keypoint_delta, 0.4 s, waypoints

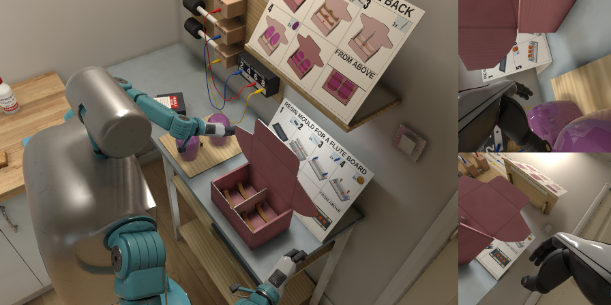R 207 1068 539, 53 64 55, 45 -77 46, 32, tips 15 23 124, 21 70 125, 4 70 125. L -26 1095 1102, 7 64 77, -100 0 10, 96, tips 15 22 117, 21 -112 120, 4 -113 122. Base. Camera 1204, 1 74 67, 100 -2 0

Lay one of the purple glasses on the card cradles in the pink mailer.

R500500500498504498502497502t500500500i500500500m500500500 L502524524500501500500501500t500497501i500505502m500504501 B500500500
